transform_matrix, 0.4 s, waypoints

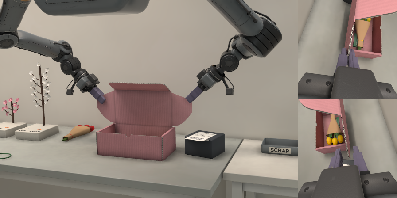R 439 -153 219, 0 72 -69, 100 2 2, 28. L 430 238 198, 2 -72 -70, -100 -2 -1, 6. Base. Camera -1055 -613 486, 91 39 -17, 39 -92 -3
right matrix: -0.032 0.999 -0.003 0.439 0.694 0.025 0.719 -0.153 0.719 0.021 -0.695 0.219; gripper: 0.028
left matrix: 0.004 -1.000 0.024 0.430 -0.697 -0.020 -0.717 0.238 0.717 -0.014 -0.696 0.198; gripper: 0.006
base: 0.000 0.000 0.000

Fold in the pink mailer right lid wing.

right matrix: -0.033 0.999 -0.002 0.439 0.695 0.024 0.719 -0.131 0.718 0.022 -0.695 0.197; gripper: 0.016
left matrix: 0.005 -1.000 0.025 0.430 -0.697 -0.021 -0.717 0.238 0.717 -0.013 -0.697 0.198; gripper: 0.004
